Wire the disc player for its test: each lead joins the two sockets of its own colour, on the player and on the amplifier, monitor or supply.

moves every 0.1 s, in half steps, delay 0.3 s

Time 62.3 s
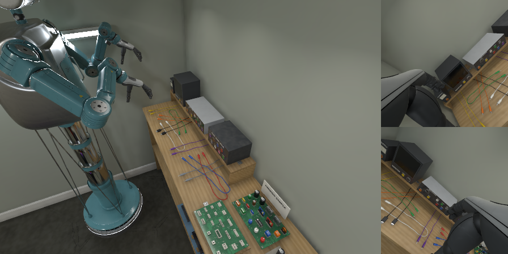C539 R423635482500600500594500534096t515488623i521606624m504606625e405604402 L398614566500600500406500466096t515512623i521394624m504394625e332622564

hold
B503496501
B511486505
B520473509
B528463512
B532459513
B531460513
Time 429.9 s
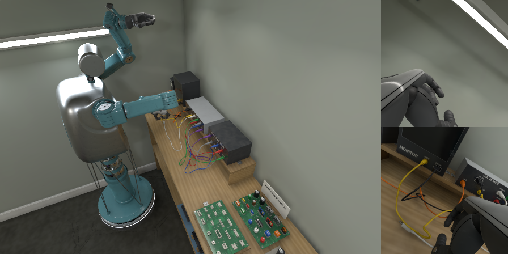C539 R440712534496598520598500520008t518530605i518563607m506544573e464635472 L447551510567517428426513435018t517476607i517430608m507457574e390605571

R502544501e495548490
R504536501e496544486
R504530499
R502520501
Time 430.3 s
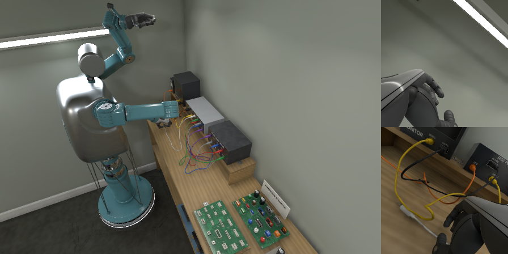C539 R442727531495598520597500526007t518531606i518563607m506543574e464647468 L447551510567517428426513435018t517476607i517430608m507457574e390605571

R499512502t500505500i500495500
hold
hold
Ri500495500
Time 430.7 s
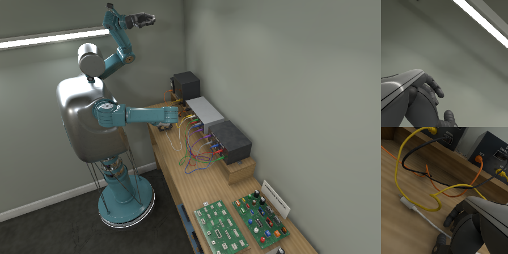C539 R443733531495598520597500526008t517531606i518563608m506544574e464654466 L447551510567517428426513435018t517476607i517430608m507457574e390605571

hold
Rt500501501i501495501
Rt500502500i501496500
Ri501495500
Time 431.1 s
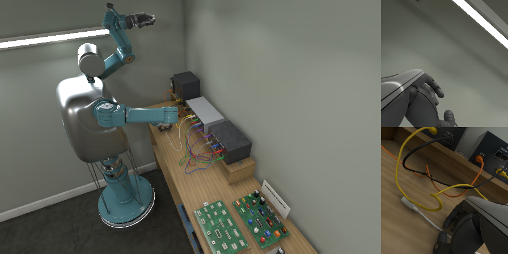C539 R443733531495598520597500526001t518535606i518559608m506544574e463654466 L447551510567517428426513435018t517476607i517430608m507457574e390605571

Rt500503500
Rt500503501
Ri500496500
Rt500503501
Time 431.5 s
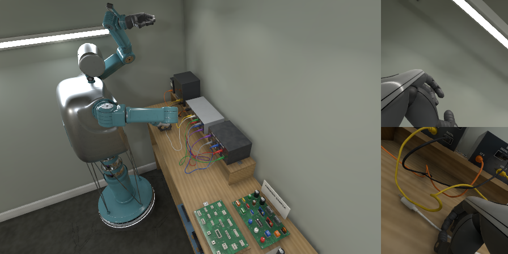C539 R443733531495598520597499526000t518537606i519553607m506544574e463654466 L447551510567517428426513435018t517476607i517430608m507457574e390605571

Rt500504501
Rt501504498i501496497m500500499
Rt501508496i502492495m500500497
Rt501511493i502489492
Rm500500497
Rm500500497
Rm500500497
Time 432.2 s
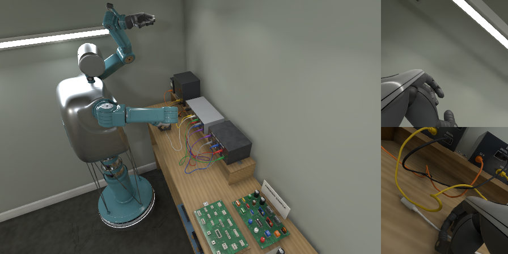C539 R443733531495598520597499526000t518538606i519551608m506544572e463654466 L447551510567517428426513435018t517476607i517430608m507457574e390605571

Rm500500497
Rm500500497
Rm500500497
R499504496m500500497
R501498490m500500497
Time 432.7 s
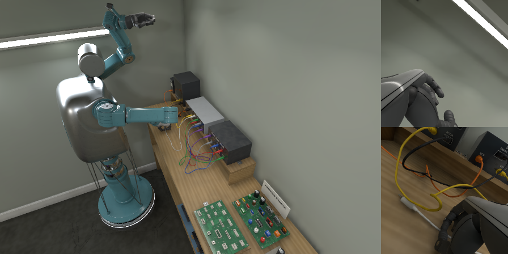C539 R443733531495598520597499526000t518538606i520551608m506544568e463654466 L447551510567517428426513435018t517476607i517430608m507457574e390605571

R506492475499498502500t501511494
R514486458m500501498
R517488442500496500500t501508496i501492495
R520492431500496500500t500505498i500495497m500501499e513498414
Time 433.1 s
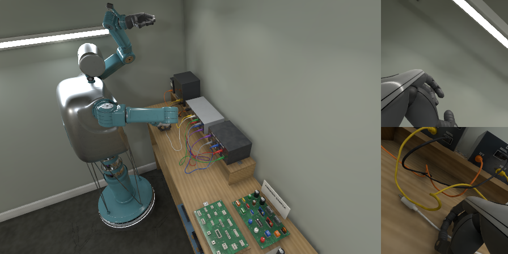C539 R443733530495598520597500526000t518538606i520551608m506544565e464654466 L447551510567517428426513435018t517476607i517430608m507457574e390605571

R524498428500496500500
R524506432500496500500e501506406
R518510445500496500500e494510420
R512512462
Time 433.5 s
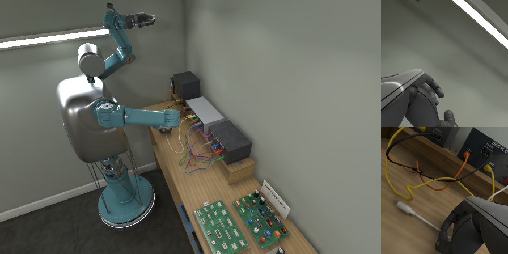C539 R446731519494598520596500528000t518538606i519551608m506545563e467652453 L447551510567517428426513435018t517476607i517430608m507457574e390605571

R507510479
R503506490
hold
hold
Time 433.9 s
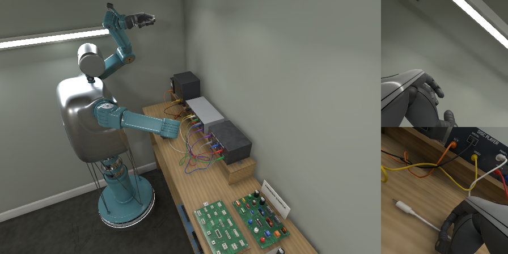C539 R450732507494598520595500531000t518538606i519551608m506545563e466653437 L447551510567517428426513435018t517476607i517430608m507457574e390605571

hold
Rt501504498i501496497m500500501
Rt500498499i500503499m500500502
Rt500492501i499511499m500499506
Rt500490501i498514500m500499510
Rt500492501
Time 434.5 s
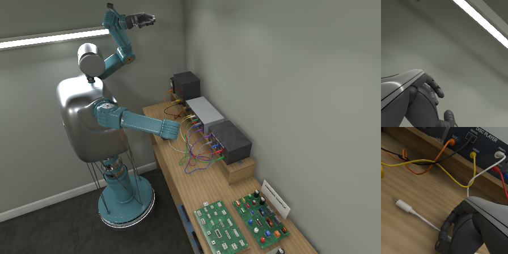C539 R450733506494598520595500530000t518538606i519552608m506545563e466653435 L447551510567517428426513435018t517476607i517430608m507457574e390605571

Rt500495500
Rt500497500m500500502
hold
R496490505502498501500t500499500m500500501
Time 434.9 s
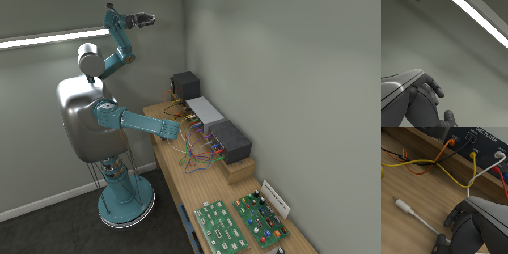C539 R450733506494598520595500530010t518530607i517565608m506544573e466653435 L447551510567517428426513435018t517476607i517430608m507457574e390605571

R491472514504498501500t500501500
R478460535508498502500t500501500
R456462564511498504500e505502556
R447476573511498504500e500514576
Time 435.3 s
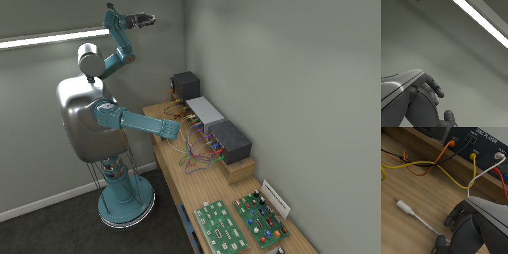C539 R450732507493598521595500531012t518527607i517566608m506544574e466653435 L447551510567517428426513435018t517476607i517430608m507457574e390605571

R451494566510498503500e495522572
R467504544506498502500
R483502520
hold
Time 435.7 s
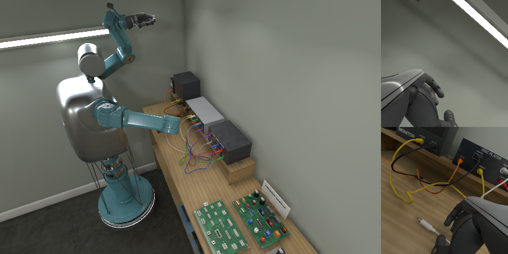C539 R441725520491596527595500533011t518528607i517566608m506544574e466653445 L447551510567517428426513434018t517476607i517430608m507457574e390605571

R500500500
hold
hold
hold
R516514509500508500500
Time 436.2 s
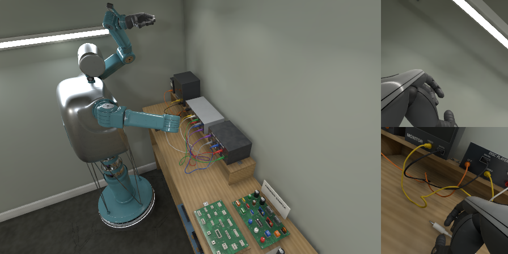C539 R438726524490595529594500533011t518528607i517566608m506544574e466656451 L447551510567517428426513435018t517476607i517430608m507457574e390605571

R530528516500516500500
R525534514500514500500
R513532506
R504524501e497508503
R501516498t500502500i500497500
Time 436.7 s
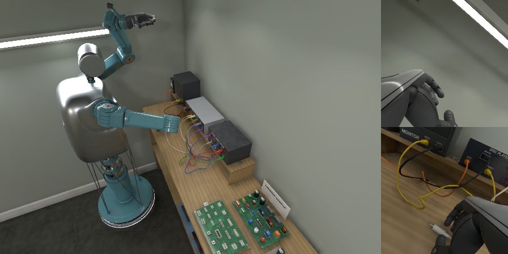C539 R441728525492595529596500528011t518528607i517566608m506544574e465658452 L447551510567517428426513435018t517476607i517430608m507457574e390605571

R500508500t500505500i501495500
Ri501495500
Ri501495500
Ri500495500
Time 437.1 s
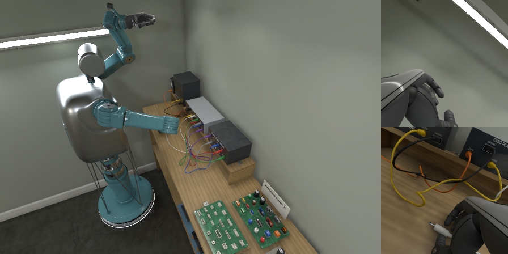C539 R443733526492595530597500525011t518528606i517566608m506544574e464660453 L447551510567517428426513435018t517476607i517430608m507457574e390605571

Ri500495500
Rt499502500i500495500
Rt499503500i500498500
Rt500506497i501494497m500500499
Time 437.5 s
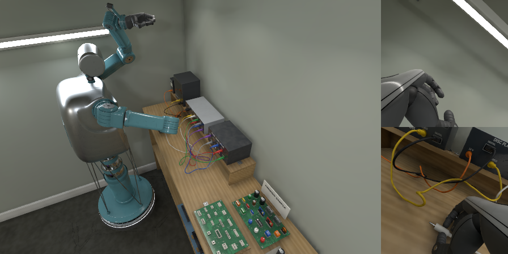C539 R443733526492595530597500525004t518533606i518559608m506544574e464660453 L447551510567517428426513435018t517476607i517430608m507457574e390605571

Rt501513493i502488492m500500497
Rt502519489i504482488
Rm500500497
Rt503519489i500482488m500500497
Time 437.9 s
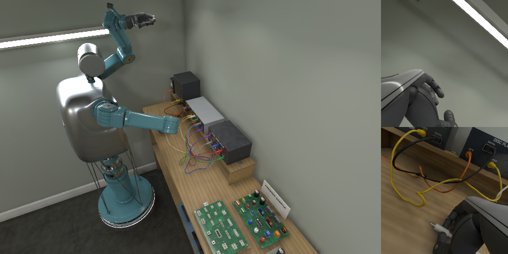C539 R443733526493595530597500525001t518534606i519557608m506544574e464660453 L447551510567517428426513435018t517476607i517430608m507457574e390605571

Ri502482489m500500497
Rm500500497
hold
R501504498m500500497
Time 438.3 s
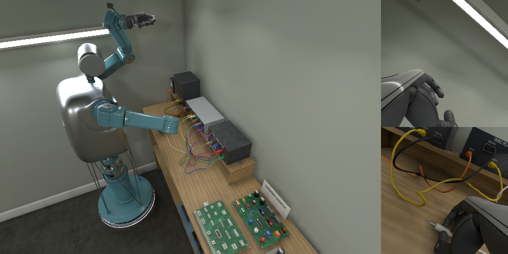C539 R443733527492595530597500525000t517536605i519555607m506544570e464660453 L447551510567517428426513435018t517476607i517430608m507457574e390605571

R501494496499504502500
R502480492499510502500
R508462490501520504500t502517490i503483489m500500497
R513448485500530506500t502513493i502487492e507480498
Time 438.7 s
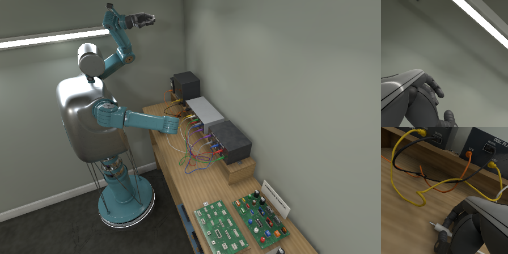C539 R443733526493595530597500525000t518536605i519555607m507544567e464660453 L447551510567517428426513435018t517476607i517430608m507457574e390605571

R520434477499540508500t501509495i501490494m500500497e510472495
R529422469499546510500m500501498e509470486
R540412456499550510500t502511494i503489493e511462468
R550406443501554511500t502514493i503487492m500501500e511454453
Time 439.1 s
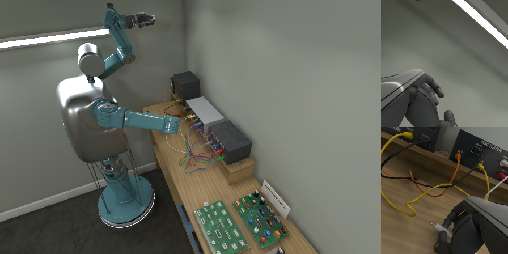C539 R444726524494595531599503512000t518536606i519555608m507544564e465658452 L447551510567517428426513435018t517476607i517430608m507457574e390605571

R560404425503558511500t502516491i503485490e510448432
R569406411503558511500t503518490i504484489e502448410
R581412394505558512500t503519488i504482487e489450387
R587422381505560510500e476454372
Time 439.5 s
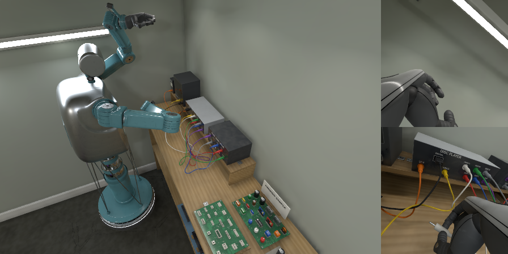C539 R452709515498594533597510477000t518535606i519555608m507545562e467650446 L447551510567517428426513435018t517476607i517430608m507457574e390605571

R589440369506558508500e460466365
R591456363506554508500e445476371
R589476363506548506500t502517490i504483489e437486385
R585494368507544504500t502515491i503485490
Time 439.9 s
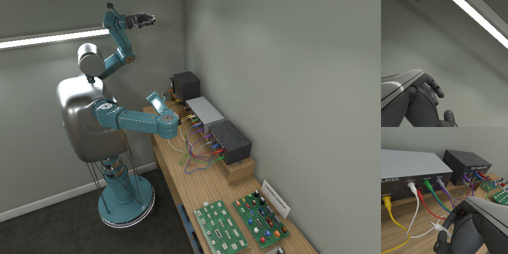C539 R468690494505593536577519440000t518536605i519555607m507545562e465640423 L447551510567517428426513435018t517476607i517430608m507457574e390605571

R578512378507538504500t501512494i502488493
R571526391506532502500t501510495i502490494
R561538410503518499500t501512494i502488492
R550546432t502514492i502486490
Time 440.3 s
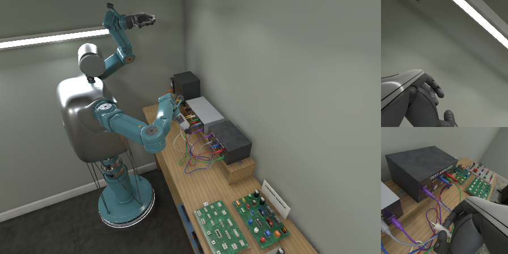C539 R487684466513592538550527418000t519536605i519555608m507545562e452636399 L447551510567517428426513435018t517476607i517430608m507457574e390605571

R538548454t502516490i502484489
R528548471498500499500t503518489i504483488
R519542487t502519488i504482487
R515534499t502518490i504483488
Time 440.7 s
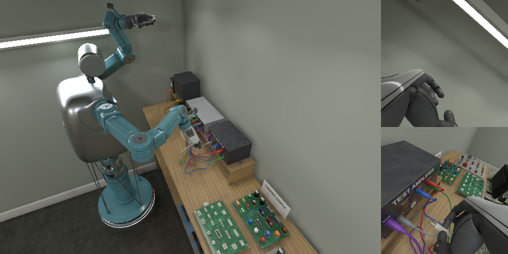C539 R500691447517591538537530412000t518535606i519555608m507545562e444637389 L447551510567517428426513435018t517476607i517430608m507457574e390605571

R519524506t501513493i503487492
R524514510t501509495i502490494m500501499
R523506512t501508496i502492495
R516502509
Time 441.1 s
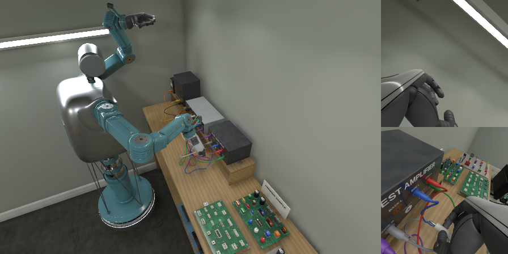C539 R505700443517591538538529412000t519536605i519555608m507545562e444638390 L447551510567517428426513435018t517476607i517430608m507457574e390605571

R507500504m500499501
hold
hold
hold
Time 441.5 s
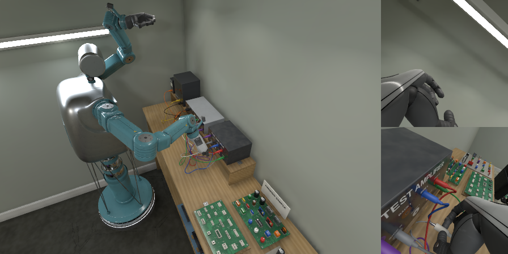C539 R509702445517591538538529412001t519535606i520555608m507546561e447639393 L447551510567517428426513434018t517476607i517430608m507457574e390605571

R510498503492498504500
R521498507485496508500
R525498508487496506500
R521500507
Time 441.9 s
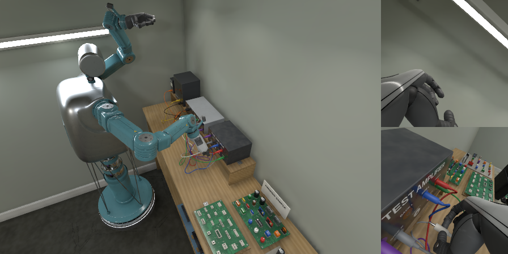C539 R510702445518591537538529412000t519535606i520555608m507545562e447639393 L447551510567517428426513435018t517476607i517430608m507457574e390605571

R516500503
R513500504
R513500504
R511500506
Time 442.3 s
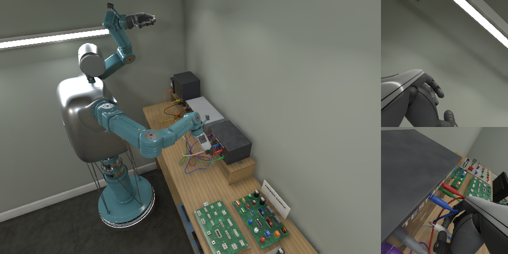C539 R514702446513594531538524411000t519535606i520555608m507545562e452640398 L447551510567517428426513434018t517476607i517430608m507457574e390605571

R511500504t500510496i501490495e504494506
R511498506
hold
R504500506t501512494i499488492
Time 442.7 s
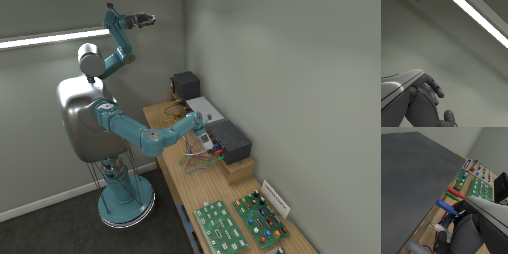C539 R516702447513594531538524411000t519535606i520555608m507545562e453641400 L447551510567517428426513435018t517476607i517430608m507457574e390605571

Rt501514492i498486490
Rt502516491i500484489
Rt502518489i503482488
Rt503519489i504481487
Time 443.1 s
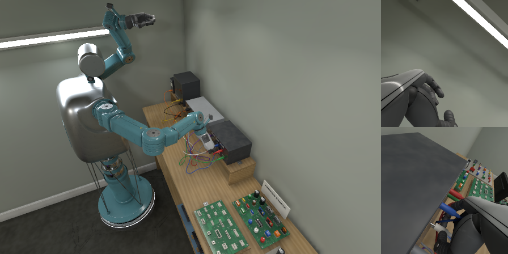C539 R518702447513594531538524411000t518536606i522556609m507545562e454640401 L447551510567517428426513435018t517476607i517430608m507457574e390605571

R505498504t503520488i504480486
R510498508
R514498509
R515498511t503520487
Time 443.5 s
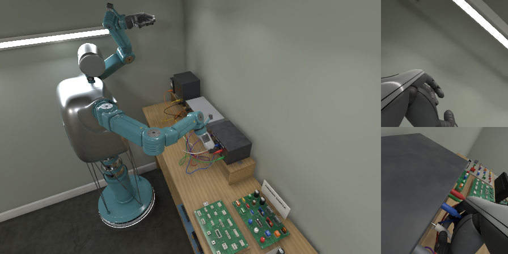C539 R518702447513594531538524411000t517536606i519555608m507545562e454640401 L447551510567517428426513435018t517476607i517430608m507457574e390605571

R517498512
R518498514
R517498514
R511498510
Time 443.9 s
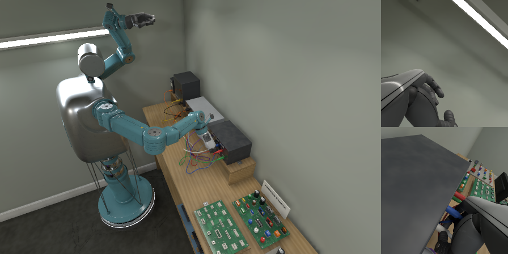C539 R519702448513594531538524411000t517536606i519555608m507545562e455640402 L447551510567517428426513435018t517476607i517430608m507457574e390605571

hold
hold
hold
hold
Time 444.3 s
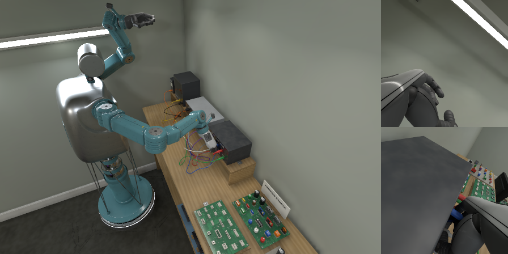C539 R520702448513594531538524410000t516536606i519556608m507545562e456640404 L446551510567517428426513435018t517476607i517430608m507457574e390605571

hold
hold
hold
hold
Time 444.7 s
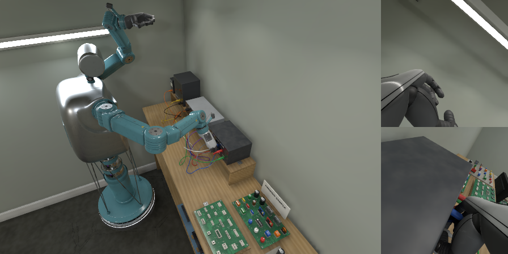C539 R520702448513594531538524410000t516536605i519556608m507545562e456640404 L446551510567517428426513435018t517476607i517430608m507457574e390605571

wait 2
R504500508t504518489i504482487m500500501
R498502506500500500500t503508496i502492494m500499505
Rt502497500i500504499m500498508
Rt501493502i499509500m500500507
